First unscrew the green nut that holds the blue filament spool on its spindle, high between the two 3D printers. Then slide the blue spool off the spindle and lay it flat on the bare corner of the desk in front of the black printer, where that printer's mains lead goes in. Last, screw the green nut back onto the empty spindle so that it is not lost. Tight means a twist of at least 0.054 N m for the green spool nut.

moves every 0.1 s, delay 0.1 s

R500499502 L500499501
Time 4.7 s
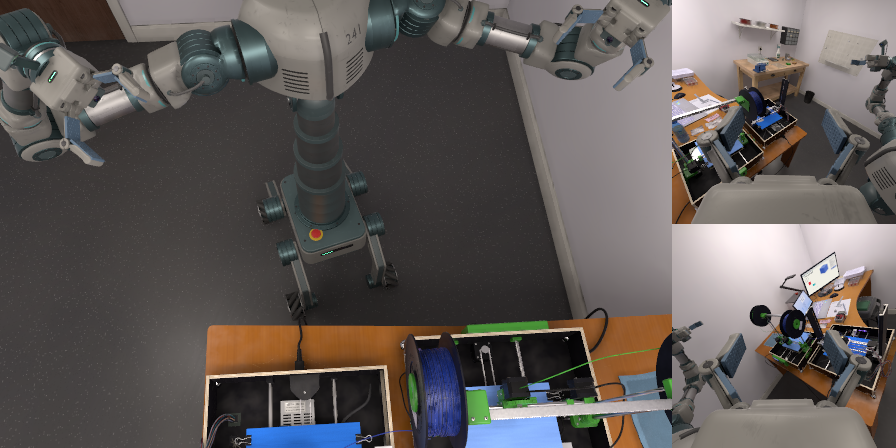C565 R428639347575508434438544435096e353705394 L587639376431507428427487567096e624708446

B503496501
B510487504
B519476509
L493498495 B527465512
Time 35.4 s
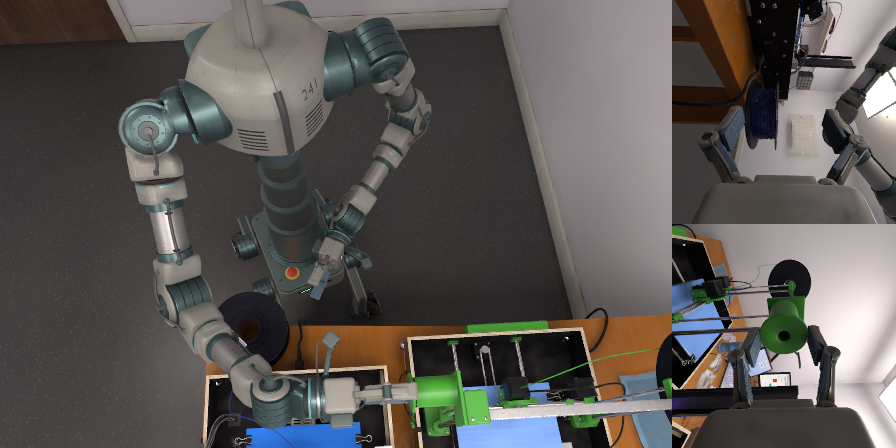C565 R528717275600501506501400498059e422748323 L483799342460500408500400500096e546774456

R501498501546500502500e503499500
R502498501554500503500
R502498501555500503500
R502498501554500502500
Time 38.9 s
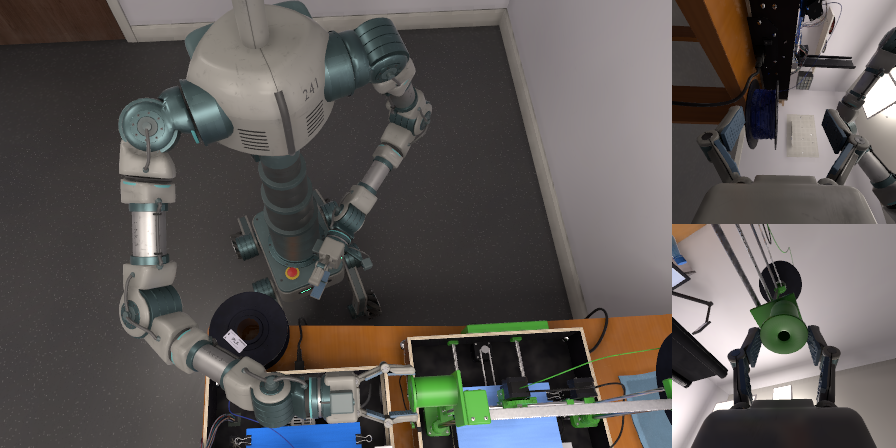C565 R528717275600500506495467594060e409737315 L484799343460500408501400500096e546774456

hold
R499499501491500500500
R499499501470500498500
R499499502453500497500
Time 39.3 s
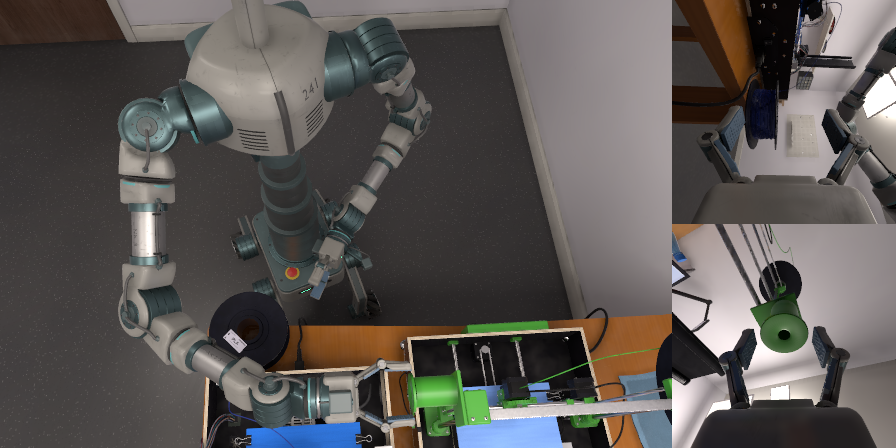C565 R528717275600500506495473596072e409737315 L483799343460500408500400500096e546774456

R500499502446500497500
R500499501445501497500
R500499501445501497500
R500498501446500497500
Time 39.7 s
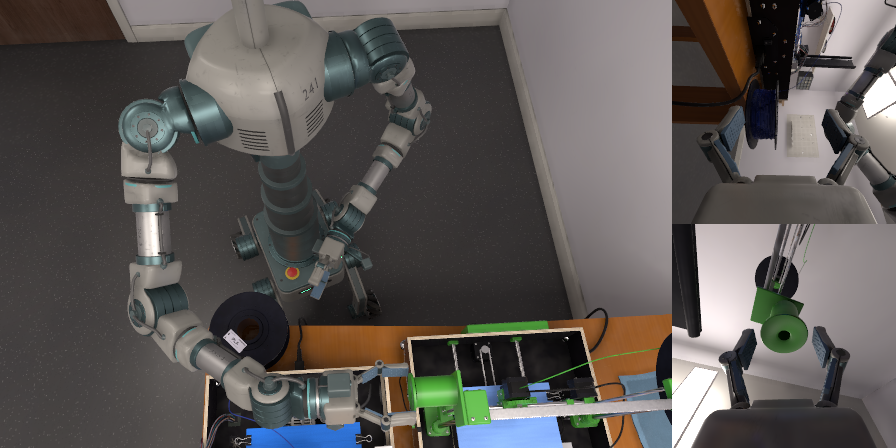C565 R527717275600500506495548588072e412741317 L483799343460500408500400500096e546774456

R500498501446500497500
R500498501445501497500
R500499501446501497500e509507505
R500499501446500497500
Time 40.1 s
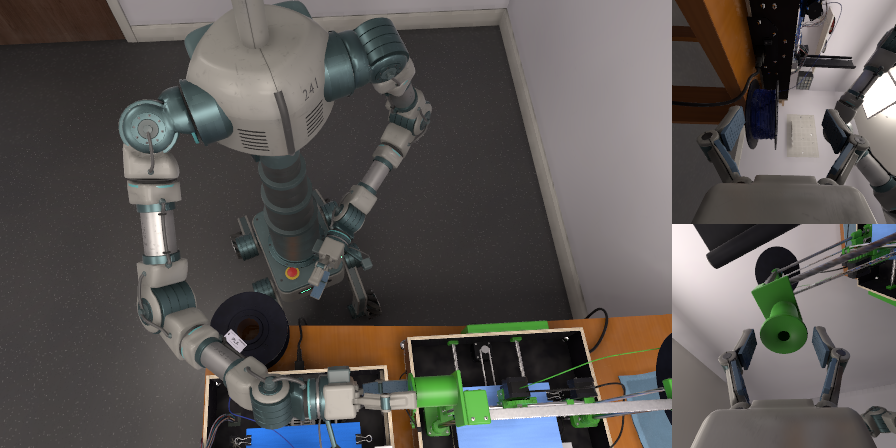C565 R527717275600499506499597523072e415744319 L483799343460500408500400500096e546774456

R500498501445500497500
R500498501445501497500
R501498502446500497500
R500498502446500497500
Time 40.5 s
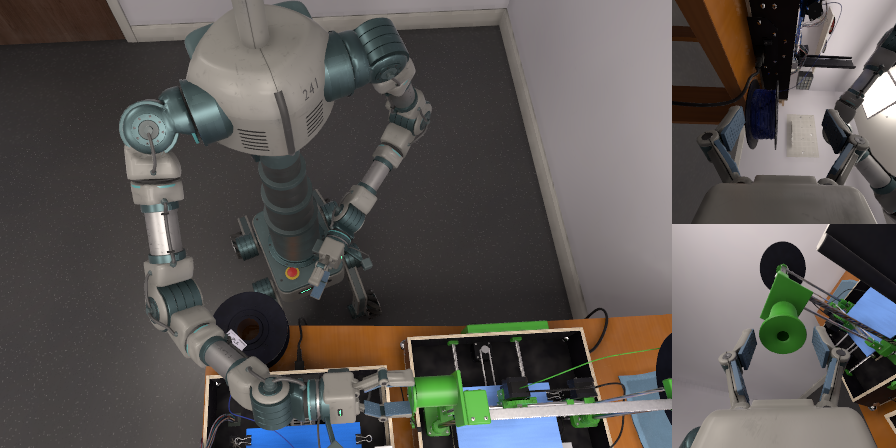C565 R528717275600499506504583444072e418746321 L483799342460500408500400500096e546774456

R500498501446501497500
R500498501445501497500
R500498502445500497500
R500498502445500498500e507503503
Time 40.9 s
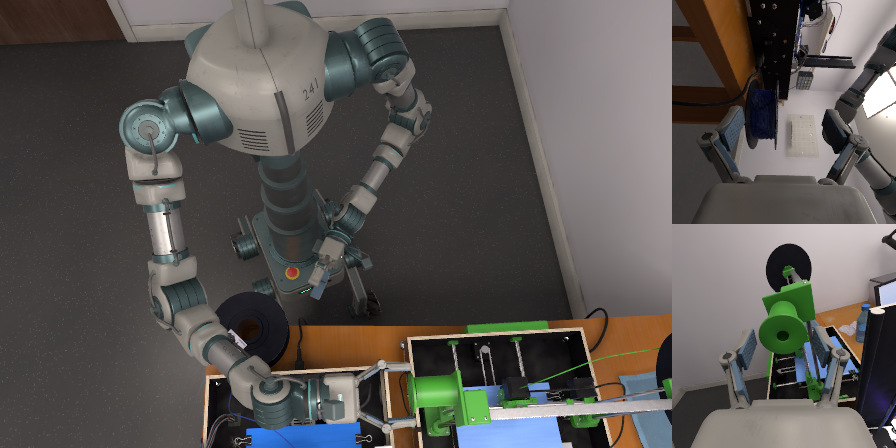C565 R528717275600500506506524403072e419747321 L483799343460500408501400500096e546774456

R500498501445500498500
R500498501445500497500
R500498502446500497500
R500499502446500497500
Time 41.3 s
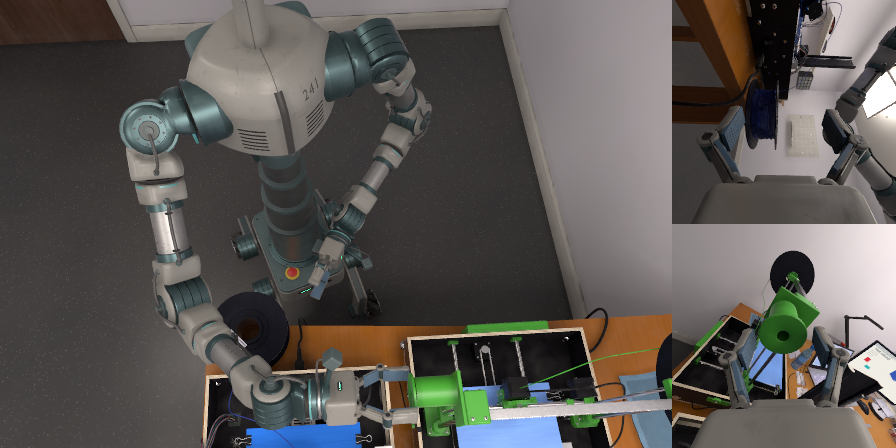C565 R528717275600501507506443418072e421748322 L483799343460500408500400500096e546774457

R500499502445500497500
R500499501454500497500
R499498501476500499500
hold
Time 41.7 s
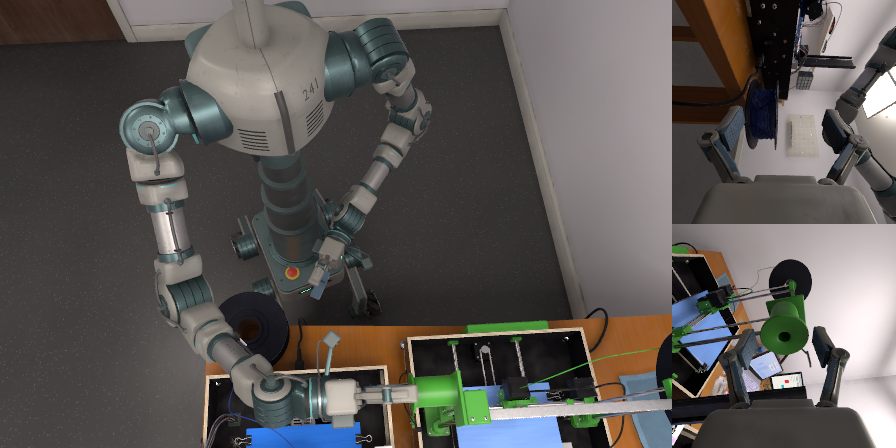C565 R528717275600500506501400492072e422749323 L483799343460500408500400500096e546774457

hold
hold
R500498501500500500484
hold
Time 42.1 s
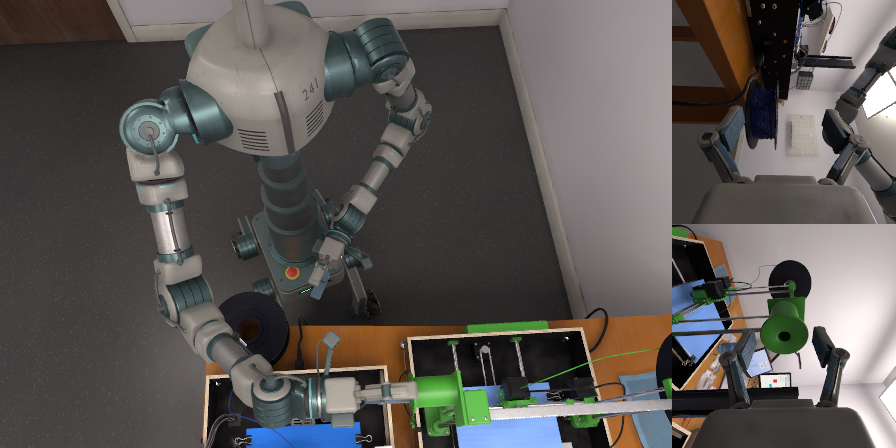C565 R528717275600501506501400497072e422748323 L483799343460500408500400500096e546774457

hold
hold
R500499501508500500500
R500499501530500501494
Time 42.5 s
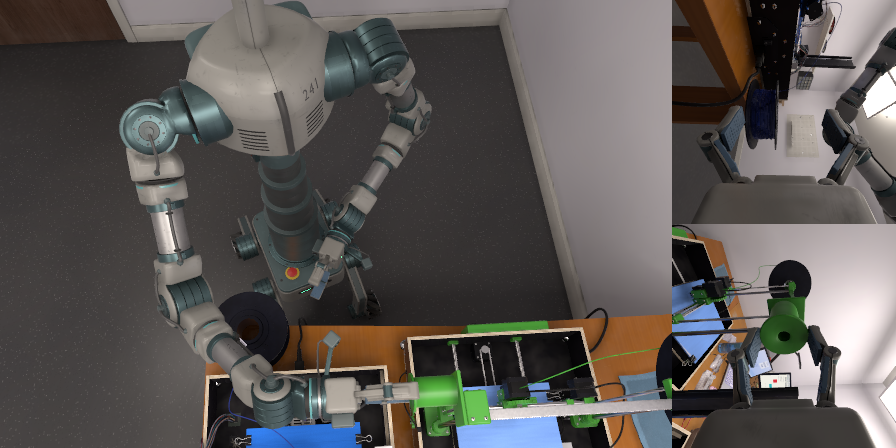C565 R528717275600501506501400497060e422748323 L483799343460500408500400500096e546774457

R500498501548500502500e502499500
R500498501553500503500
R500498501554500503500
R500498501554500502500
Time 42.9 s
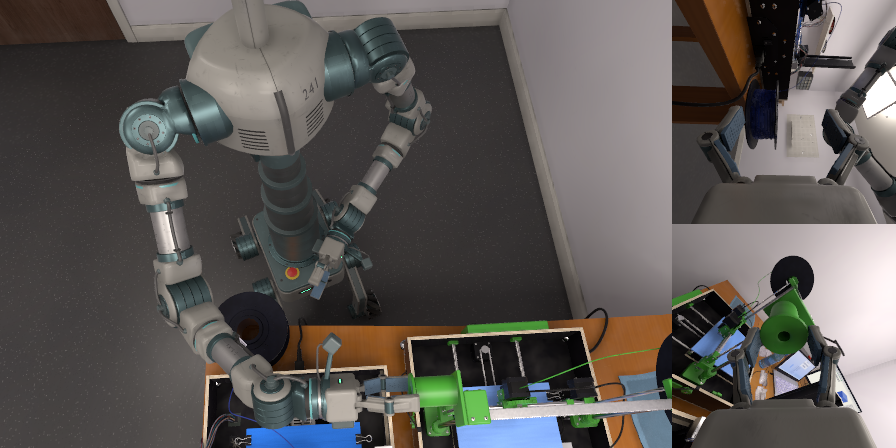C565 R528717275600501507504414448060e422748323 L483799343460500408501400500096e546774456

R500498500555500503500
R500498500555500503500e500499499
R500499500554500503500
R500499500554500503500
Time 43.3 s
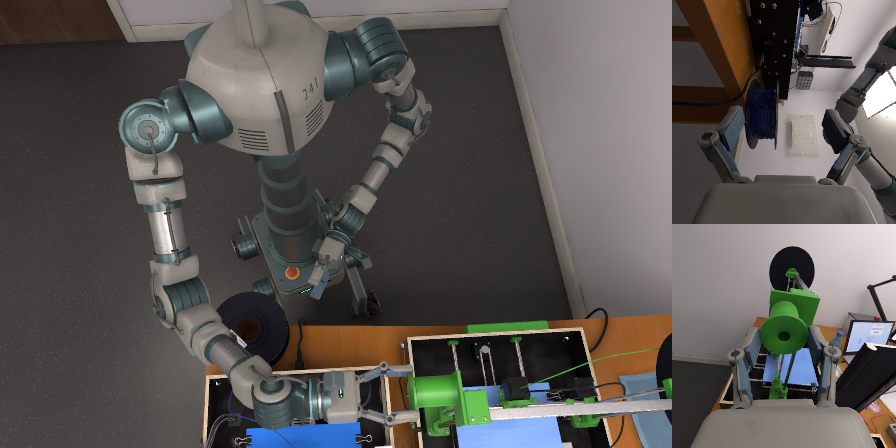C565 R528717275600500507507481402060e421747322 L483799343460500408500400500096e546774456

R500499500554500503500
R500499500555500503500
R500499500555500503500
R500499500554500503500
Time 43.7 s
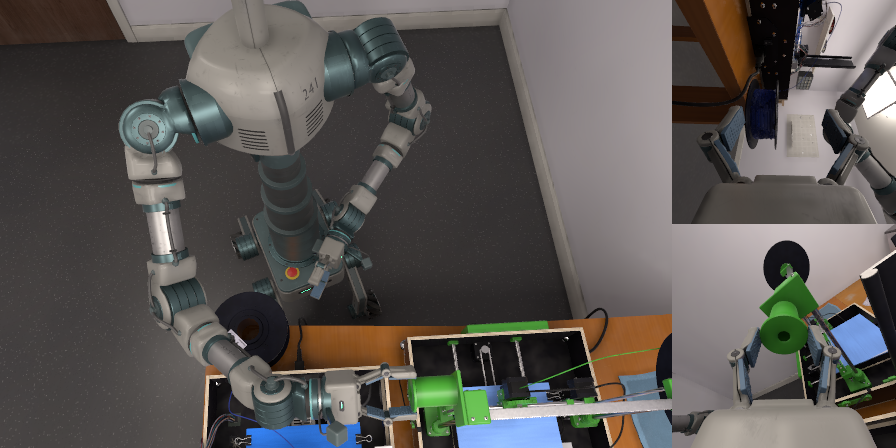C565 R528717275600500507505568427060e419746321 L483799343460500408500400500096e546774456

R500499500554500503500e498498499
R500499500554500503500
R500499501554500503500
R500499501555500503500
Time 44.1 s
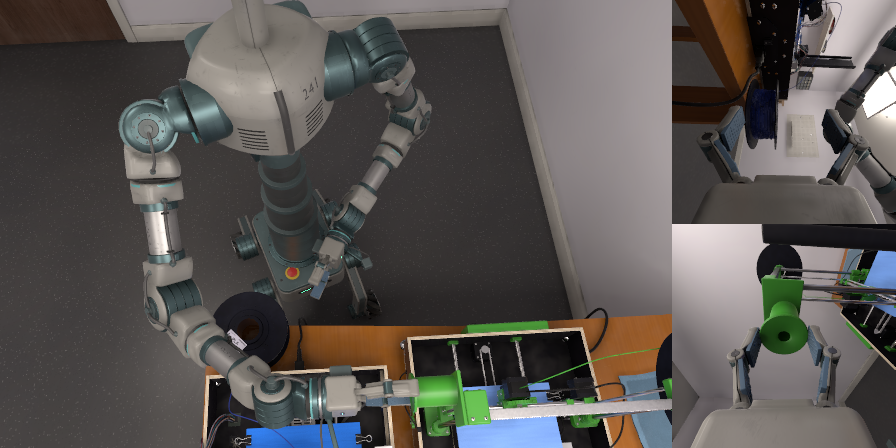C565 R528717275600500506500600502060e417745320 L483798343460499408500400500096e546774456

R500499501555500503500
R500499501554500503500
R500499501550500502500
R500499501539500502500
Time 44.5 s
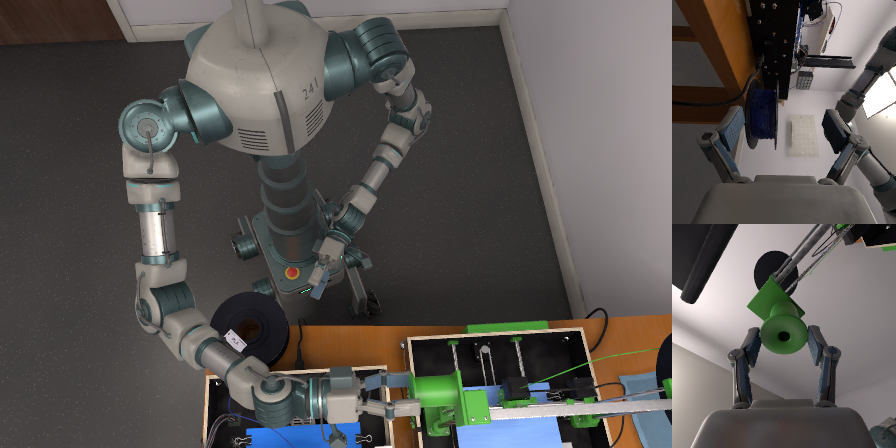C565 R528717275600500506496566575060e414742318 L483799343460500408500400500096e546774456

R500499501530500502500e499498499
R500499501528500502500
R500499501523500501500
R499499501513500501500
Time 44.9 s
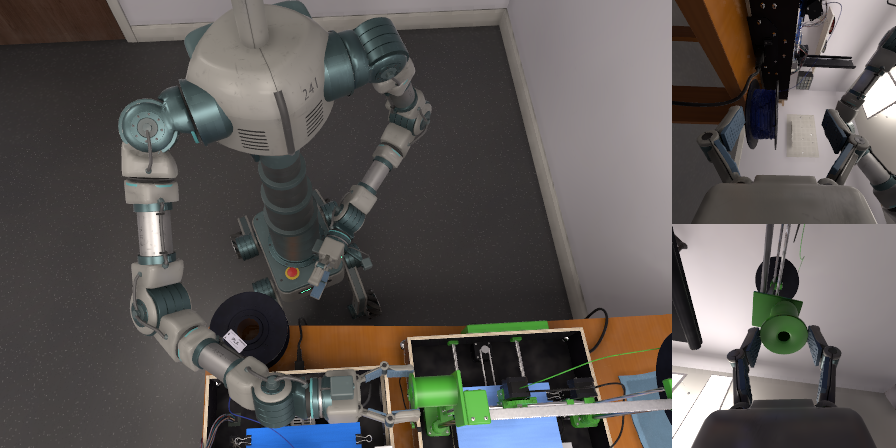C565 R529717275600500506494520598061e413740317 L483799343460500408500400500096e546774456

hold
hold
hold
hold
hold
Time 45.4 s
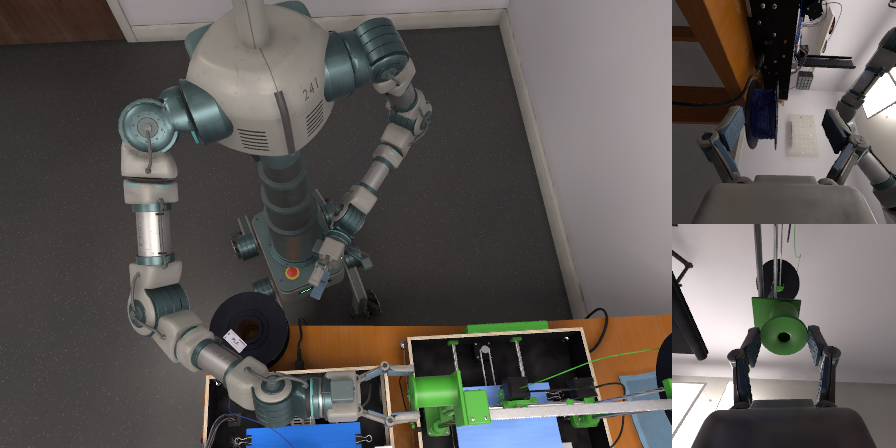C565 R528717275600500506494509599060e412740316 L484799343460500408501400500096e546774456

hold
R499497501
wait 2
R499497501501500499520
hold
R499497501501500500500
hold
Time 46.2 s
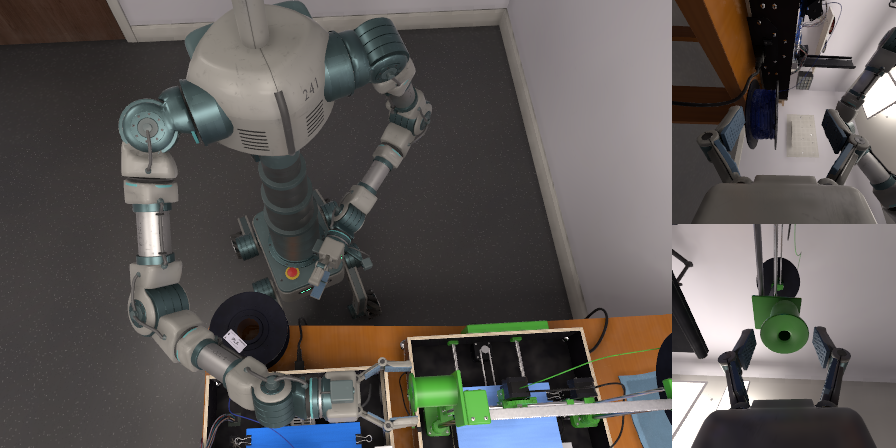C565 R528717275600500506494509599073e412740316 L484799343460500408501400500096e546774456

R497499501
R489500501
R481498501499500500500
R476495502496500500500
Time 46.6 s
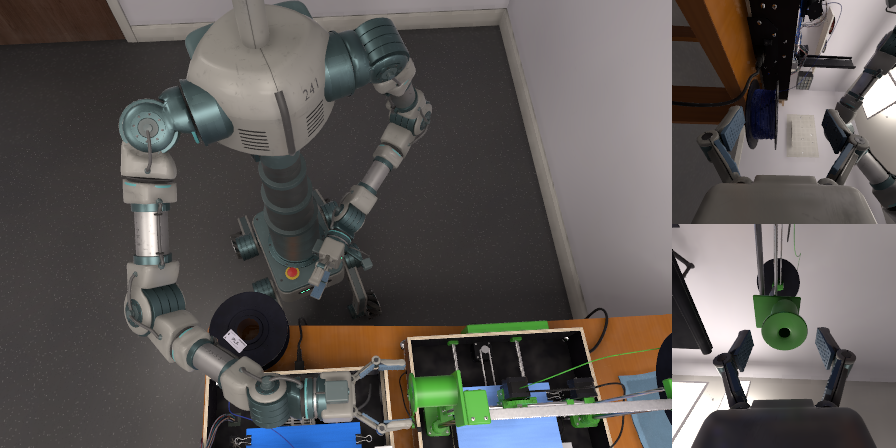C565 R525717275600500506494508599080e410740316 L484799343460500408501400500096e546774456

R474492504493500500507
R472488506488500499500
R471485507484500499511
R471484508483499499500
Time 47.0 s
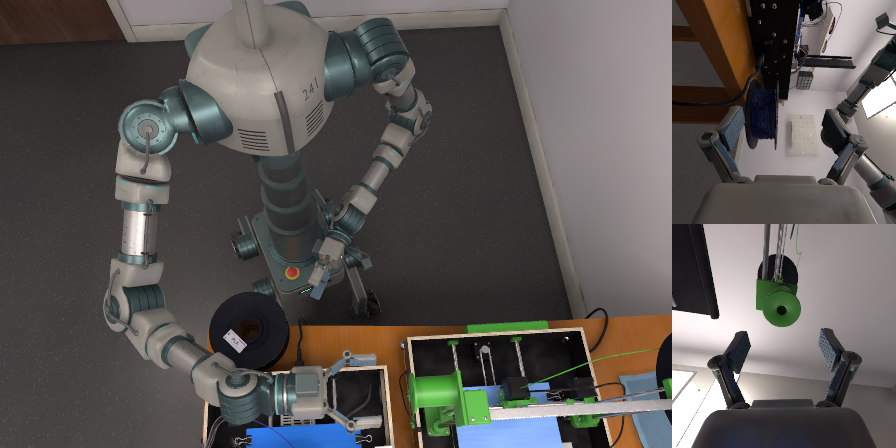C565 R513713276600500505495522597089e400740318 L483799342460500408500400500096e546774456

R471484508484499499504
R474486507485500499500
R479488506488500499500
R486491505491499499500
